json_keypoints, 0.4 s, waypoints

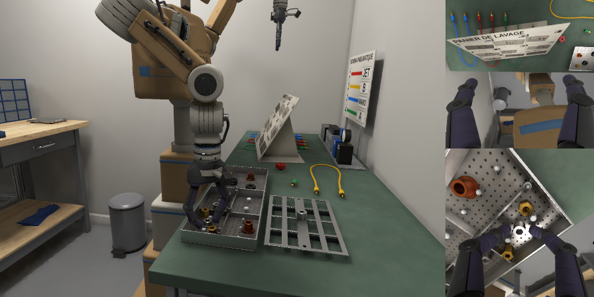R 219 -556 905, 0 0 -100, -77 -64 0, 27, tips 0 -22 146, 0 22 147. L 374 166 1357, 0 0 -100, 0 -100 0, 126, tips 0 75 146, 0 -74 147. Base. Camera 340 -1101 1218, -15 96 -25, 99 16 1
{"right": {"points": [218.9, -555.9, 1024.7, 237.0, -540.8, 904.7, 201.1, -570.6, 904.6], "thumb": [0.0, -21.7, 145.8], "index": [0.0, 21.6, 146.5]}, "left": {"points": [374.3, 166.1, 1476.7, 374.1, 93.2, 1356.6, 374.0, 239.3, 1356.8], "thumb": [0.0, 74.6, 146.0], "index": [0.0, -74.1, 146.5]}, "base": [0.0, 0.0, 0.000]}

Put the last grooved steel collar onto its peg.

{"right": {"points": [219.5, -555.9, 1025.0, 233.3, -544.4, 905.0, 205.1, -567.3, 905.0], "thumb": [0.0, -16.8, 145.8], "index": [0.0, 15.6, 146.5]}, "left": {"points": [374.3, 166.5, 1476.7, 374.0, 93.5, 1356.7, 374.0, 239.6, 1356.7]}, "base": [0.4, 0.3, 0.000]}
